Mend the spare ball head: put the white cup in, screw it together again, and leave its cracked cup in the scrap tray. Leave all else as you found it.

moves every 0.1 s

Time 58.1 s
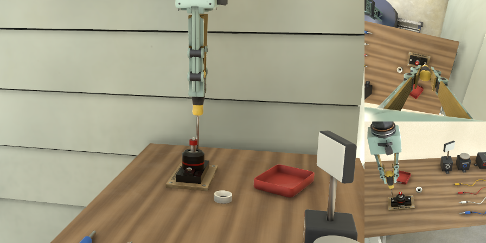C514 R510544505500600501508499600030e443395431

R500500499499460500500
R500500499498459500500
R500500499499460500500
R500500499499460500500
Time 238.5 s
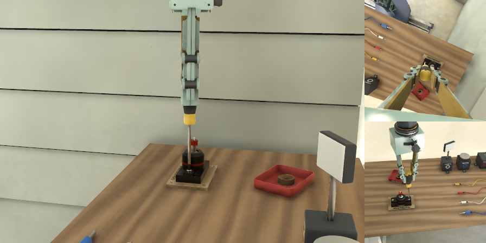C514 R505544485500600501497499600030e440385419

R500501500499508500500
R500500500500500500500
hold
hold
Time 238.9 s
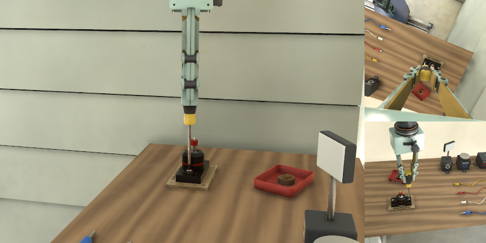C514 R505544484500600501498499600030e440385420

hold
hold
R500496500500499500500
R500492500499497500500
R500485500499488500500
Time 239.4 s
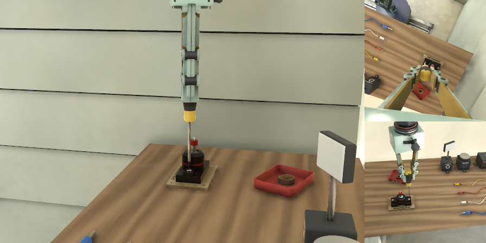C514 R505543484500600500496500600030e439385419

R500480501500479500500
R500476502500470500500
R501475505500463500500
R502476509499460500500
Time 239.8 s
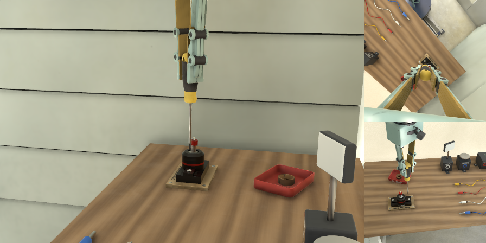C514 R505532486500600500448500585030e436382417

R503478513499460500500
R504483517500460500500
R504487519500459501500
R505494521500459500500
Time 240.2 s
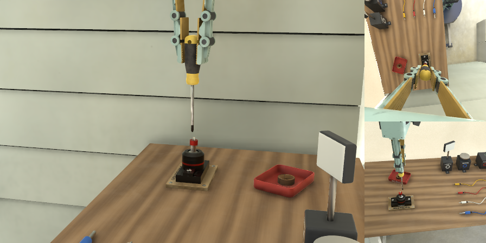C514 R507525493500600499408500540030e436383419

R505501523501460500500
R505509522501460500500
R504515519501459500500
R503519515501459500500
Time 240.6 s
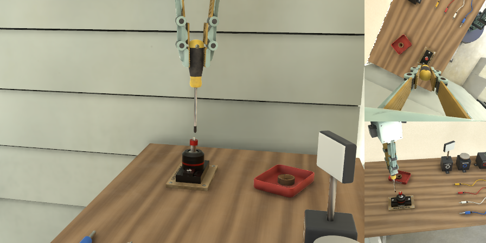C514 R509529502499600499402499479030e439388426

R503520512501460499500
R502518508501460499500
R501517504501460500500
R501515501501461500500
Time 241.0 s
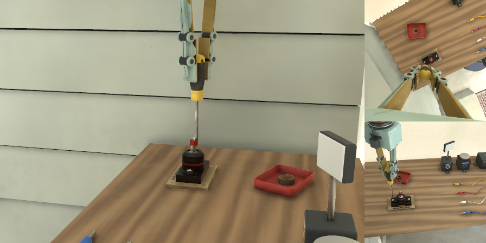C514 R509536505500600499427499432030e441393430

R500513500501464500500
R500509500501473500500
R500506500500483500500
R500503500500492500500
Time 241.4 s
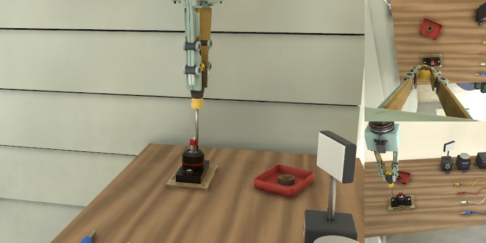C514 R510541505500600500462500408030e442394431

hold
hold
R500502499
R500505499
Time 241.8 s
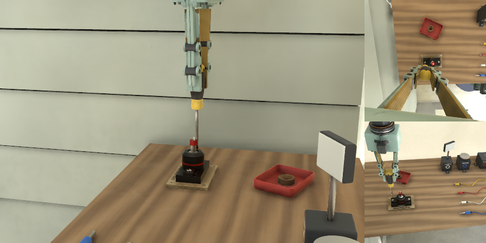C514 R510541505500600500462500407030e442394431

R500507500
R500506500
R500504500500499500500
hold
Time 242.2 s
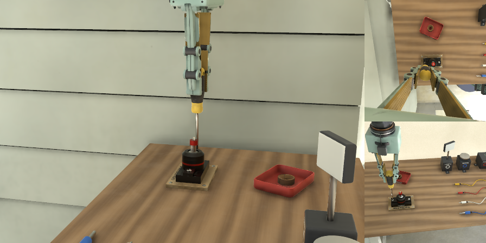C514 R510543505500600500462500407030e443395431

hold
R500502500500516500500
R500502500500534500500
R500501500500540500500
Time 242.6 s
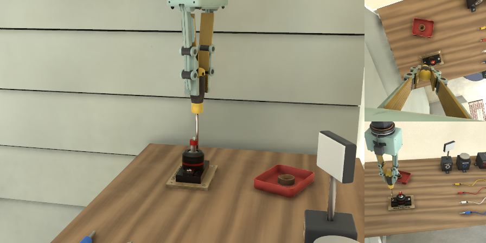C514 R510543505500600500435500424030e443395431

R500501500500540500500
R500501500500541500500
R500501500500541500500
R500501500500540500500
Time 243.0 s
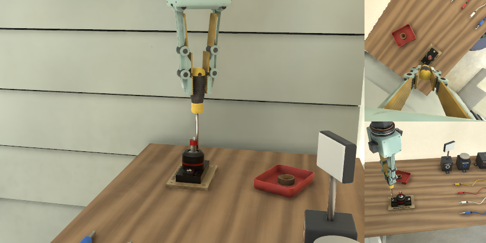C514 R510543505500600500403500475030e443395431

R500501500500541500500
R500501500500541500500
R501501501500540500500
R501501500500540500500
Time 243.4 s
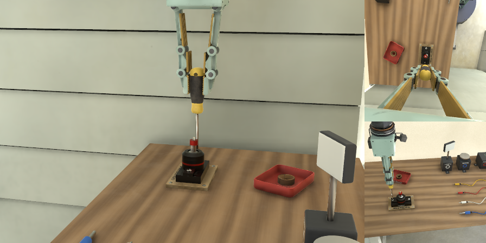C514 R510543505500600500406500535030e443395432

R501501500500541500500
R500501500500541500500
R500501500500541500500
R500501500500540500500
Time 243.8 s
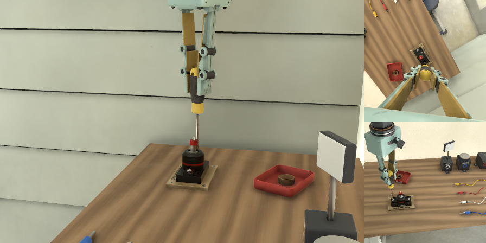C514 R510543506500600500444500583030e443395432

R500501500500540500500
R501501500500541500500
R501501500500541500500
R500501499500540500500
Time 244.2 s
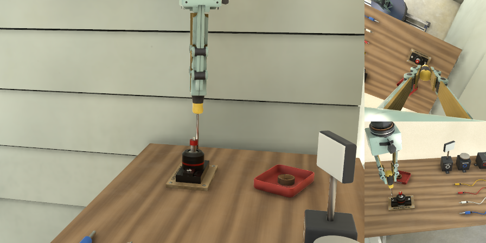C514 R510543506500600500501500600030e443396432

R500501499500540499500
R500501499500541500500
R501501500499541500500
R501501500499540500500
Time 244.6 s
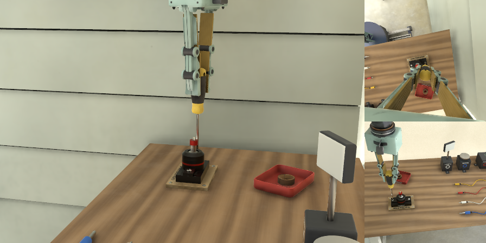C514 R510544505500600501553500585030e443395431

R500501500499540500500
R500501499500540500500
R500501499500540500500
R500501499500540500500
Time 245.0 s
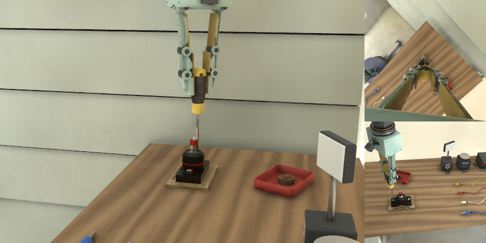C514 R510544505500600501592500540030e443395431

R500501500499540500500
R500501500499540500500
R500501500499541500500
R500500499500535500500
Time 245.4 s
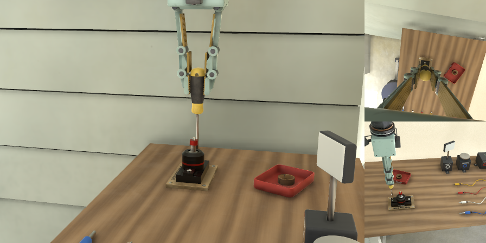C514 R510544505500600500596500473030e443395432

R500497499500520500500
R500494500499501500500
R500495500499480500500
R500499501499465500500
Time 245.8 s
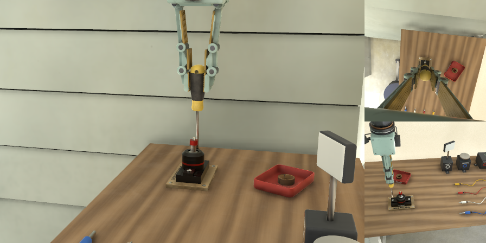C514 R510542505500600500598500482030e443395431

R500500500500460500500
R500499500500460500500
R500499500500461500500
R500500501500460500500
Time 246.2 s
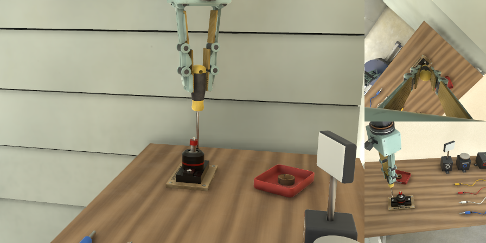C514 R510542505500600500591500542030e442395431

R500500500500460500500
R500500500500460500500
R500500500500460500500
R500500500500460500500
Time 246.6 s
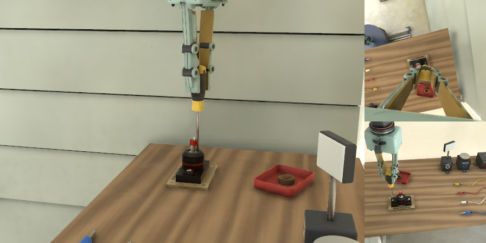C514 R510542505500600500550500586030e442395431

R500500500500460500500
R500500500500460500500
R500500500500460500500
R500499500500460500500
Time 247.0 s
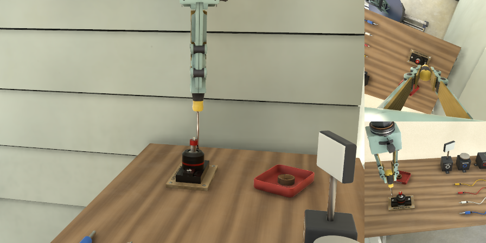C514 R510542505500600500492500600030e443395431

R500499500500460500500
R500500500499460500500
R500500500499460500500
R499500500500460500500
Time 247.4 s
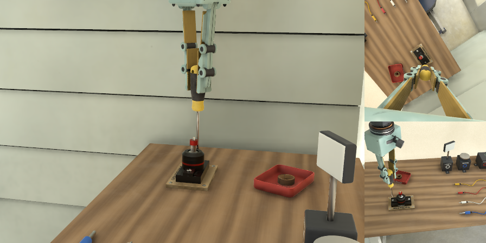C514 R510542505500600500436500577030e443395431

R499499500500460500500
R500500500500460500500
R500500500500460500500
R500500500500460500500
